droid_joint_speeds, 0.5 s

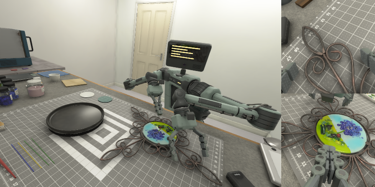R joints 71 6 -64 114 -118 66 20, 411 263 58, 14 82 -56, 99 -17 0, 0. L joints 135 83 -127 124 -124 113 108, 433 533 22, 13 70 -71, 98 -18 0, 116. Torso joints 279. Camera 777 756 403, -41 -83 -39, -91 40 11

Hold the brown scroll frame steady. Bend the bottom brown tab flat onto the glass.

[-0.03, -0.05, -0.05, -0.05, -0.06, -0.04, -0.01, 1.00, 0.00, 0.00, 0.00, 0.00, 0.00, 0.00, 0.00, 0.57, 0.000]
